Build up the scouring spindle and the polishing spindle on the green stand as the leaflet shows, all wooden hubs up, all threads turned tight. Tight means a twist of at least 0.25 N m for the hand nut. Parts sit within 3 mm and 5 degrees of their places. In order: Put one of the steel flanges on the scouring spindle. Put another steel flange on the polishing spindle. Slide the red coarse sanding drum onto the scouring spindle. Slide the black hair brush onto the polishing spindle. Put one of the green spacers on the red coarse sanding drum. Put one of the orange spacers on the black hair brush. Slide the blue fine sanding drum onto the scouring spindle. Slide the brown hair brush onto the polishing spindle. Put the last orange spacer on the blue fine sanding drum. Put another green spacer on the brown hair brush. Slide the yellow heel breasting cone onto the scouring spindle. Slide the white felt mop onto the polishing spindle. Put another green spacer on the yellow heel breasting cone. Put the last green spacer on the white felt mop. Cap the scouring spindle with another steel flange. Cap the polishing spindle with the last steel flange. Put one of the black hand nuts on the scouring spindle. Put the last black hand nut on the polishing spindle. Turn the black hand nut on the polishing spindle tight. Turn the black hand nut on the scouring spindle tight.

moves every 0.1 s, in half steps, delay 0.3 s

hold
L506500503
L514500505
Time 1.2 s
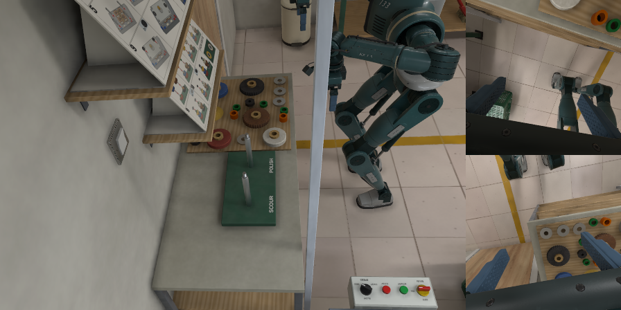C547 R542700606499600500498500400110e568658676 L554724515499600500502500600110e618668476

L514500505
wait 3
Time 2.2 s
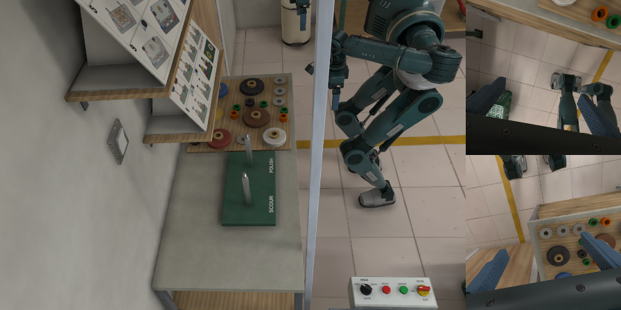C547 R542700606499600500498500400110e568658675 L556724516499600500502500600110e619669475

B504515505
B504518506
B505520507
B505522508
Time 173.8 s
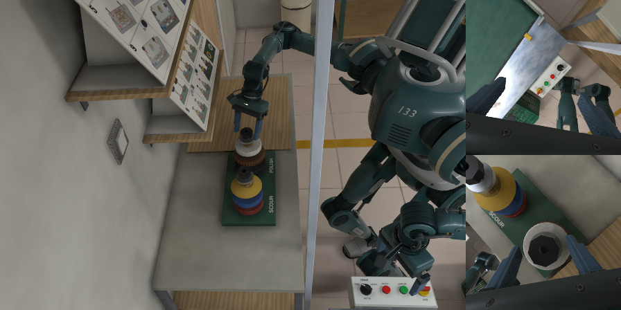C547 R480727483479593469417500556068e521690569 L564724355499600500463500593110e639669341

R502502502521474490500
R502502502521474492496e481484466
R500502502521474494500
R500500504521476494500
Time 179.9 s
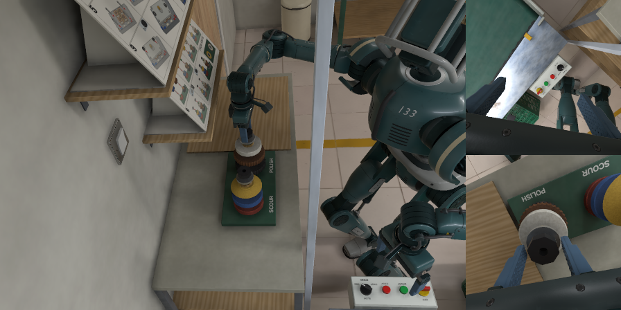C547 R480728484500600499487499401053e511687552 L564724355499600500463500593110e639669341

R500500500500406500460
R500500500500440500460
R500500500500486500460
R500500502500542500460
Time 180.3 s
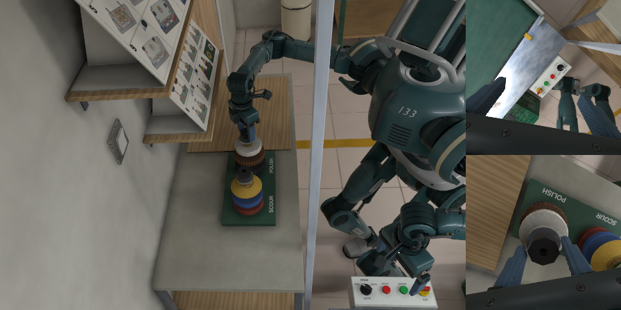C547 R480728484500600500567500426053e511688552 L564724355499600500463500593110e639669341

R500500500500584500490
R500500500502600500490e502492502
R500500500500602500490
R500500500500602500500
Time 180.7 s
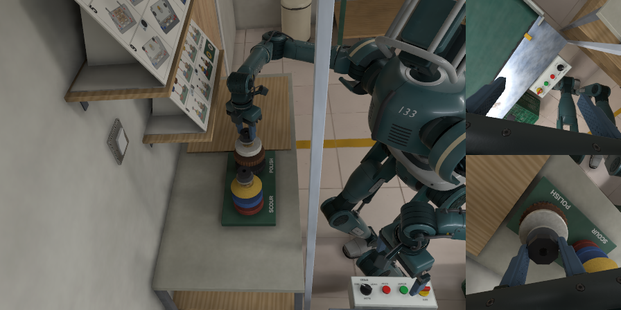C547 R480728484500600500570500429042e511688552 L564724355499600500463500593110e639669341

R500500502502604500500
R500500500502604500500
R500500500502602500500
R500500500502602500500e500490498
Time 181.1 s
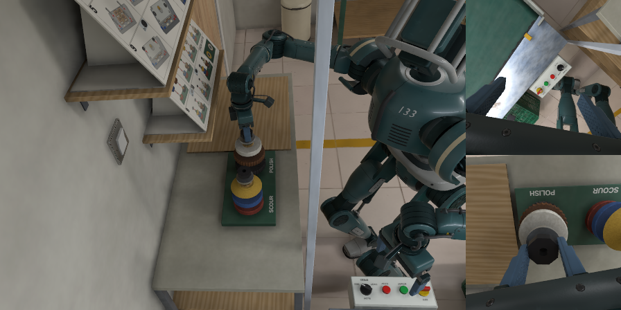C547 R480728484500600500502500400042e511687552 L564724355499600500463500593110e639669341

R500500500502604500500
R500498500502604498500
R500498500502602498500
R500498500502602498500
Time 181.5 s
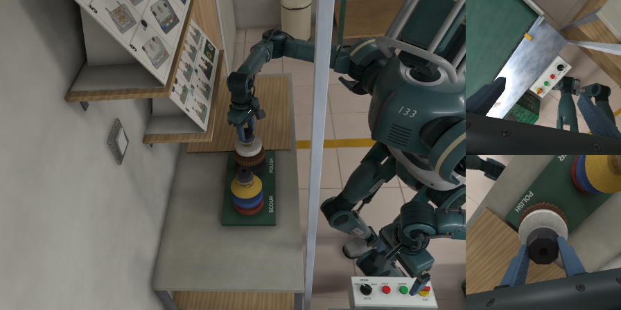C547 R480728484499600499431499428042e511686552 L564724355499600500463500593110e639669341

R500498500502604498500
R500498500502604498500e500490498
R500498500502596498500
R500498500500560498500
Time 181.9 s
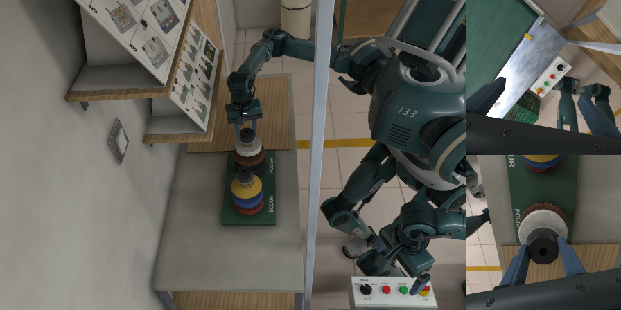C547 R480728484499600499400499497042e511686553 L564724355499600500463500593110e639669341

hold
hold
hold
R498498500500500498511
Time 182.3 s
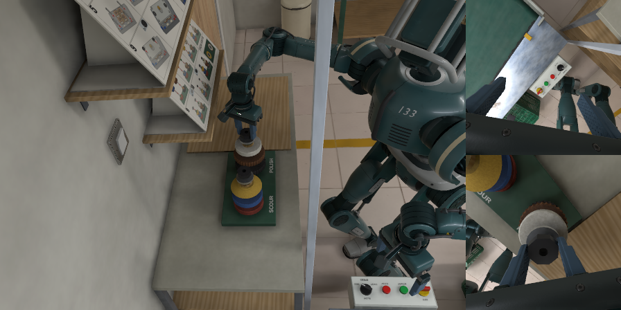C547 R480728484499600500418500558042e511685552 L564724355499600500463500593110e639669341

R498498500500494500500
R500500500500456498500
R502500500500418498500
R502502500498400498500
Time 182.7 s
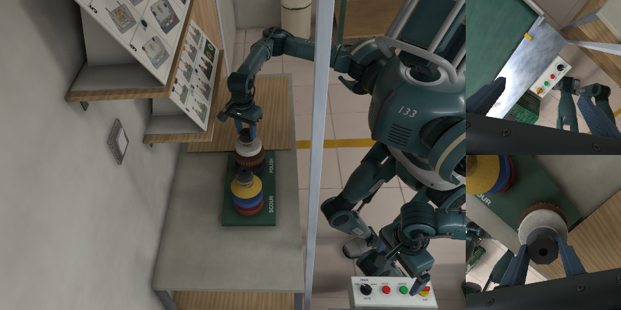C547 R480728484499600500419500559047e511685552 L564724355499600500463500593110e639669341

R500502500498398500500
R500500502500398500500e500500500
R500500500500396500500
R500500498498396500500
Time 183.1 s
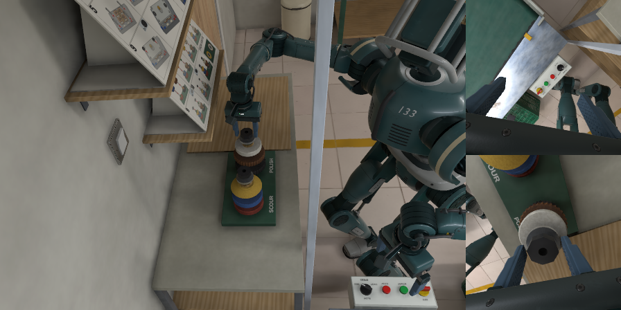C547 R480728484500600500401500511053e511686552 L564724355499600500463500593110e639669341

R500500500498398500500
R500500502500398500500
R500500500500396500500e498498496
R500500500500396500500
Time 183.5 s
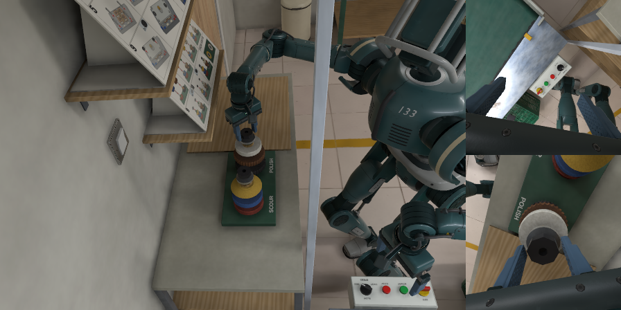C547 R480728484500600500421500438053e511686552 L564724355499600500463500593110e639669341

R500500500500398500500
R500500500500398498500
R500500500500398498500
R500500500498398500500e500498500
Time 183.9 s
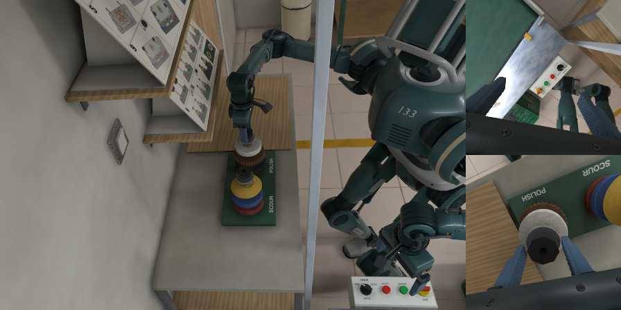C547 R480728484500600500487500401053e511687552 L564724355499600500463500593110e639669341

R500500500498404500460
R500500500500440500460
R500500500500486500460
R500500500500540500460
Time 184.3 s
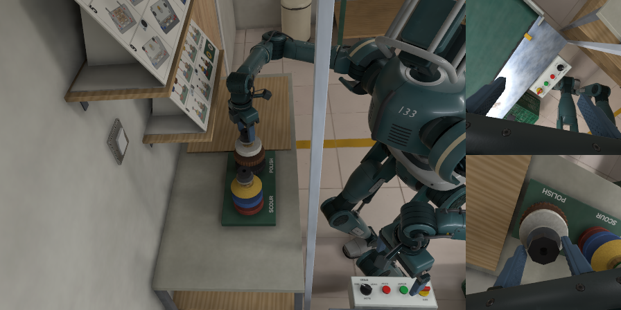C547 R480728484500600500560500420053e511688552 L564724355499600500463500593110e639669341

R500500500502584500490
R500500500502602500490
R500500500502602500490
R500500500502602502500e502492502
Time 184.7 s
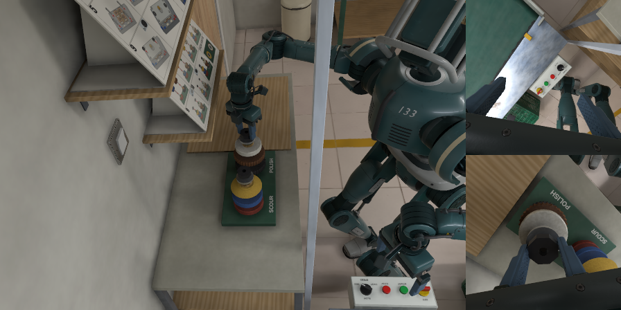C547 R480728484500600500570500429042e511688552 L564724355499600500463500593110e639669341

R500500502502604502500
R500500502502604500500
R500500500502602500500
R500500500502602500500
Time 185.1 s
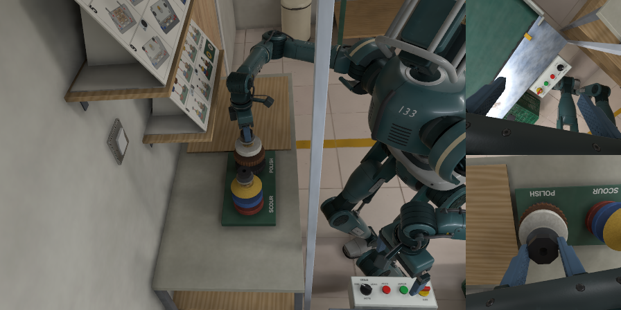C547 R480728484500600499501499400042e511687552 L564724355499600500463500593110e639669341

R500500500504604500500
R500500500504604498500e500490498
R500500500502602498500
R500498500502602498500
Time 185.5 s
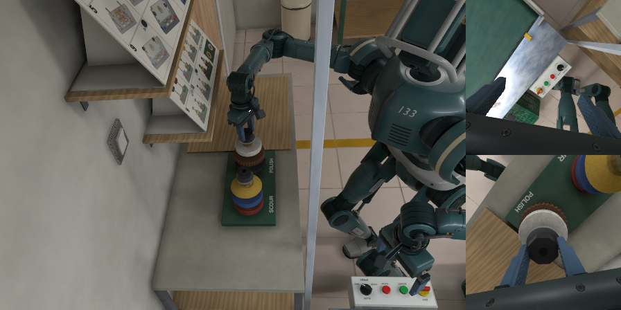C547 R480728484500600499431499428042e511687553 L564724355499600500463500593110e639669341

R500498500502604498500
R500498500502604498500
R500498500500596498511
R500498500500558498500
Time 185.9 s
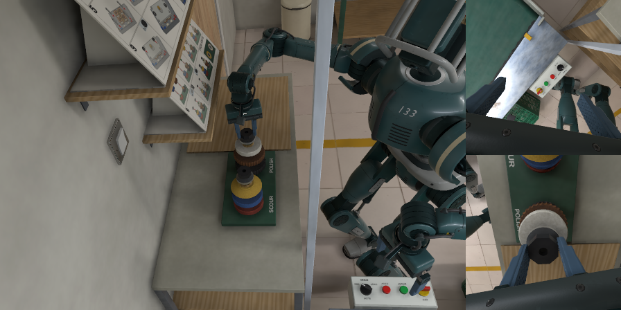C547 R480728484499600499400499497042e511686553 L564724355499600500463500593110e639669341

R500500500500514498500
R500502500500460500500e500494498
R500500500500418500500
R500498500500400500500
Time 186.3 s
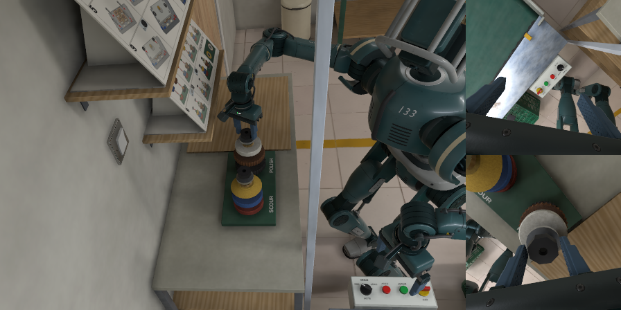C547 R480728484500600500418500557053e511685552 L564724355499600500463500593110e639669341

R500500500500396500500
R500502500500396500500
R500500500500398498500
R500500500498398498500e500500500
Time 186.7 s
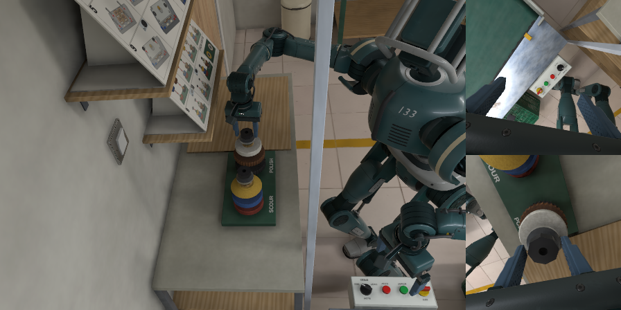C547 R480728484500600500401500512053e511685552 L564724355499600500463500593110e639669341

R500500500498396500500
R500500500498396500500
R500500500500398500500
R500500500500398500500
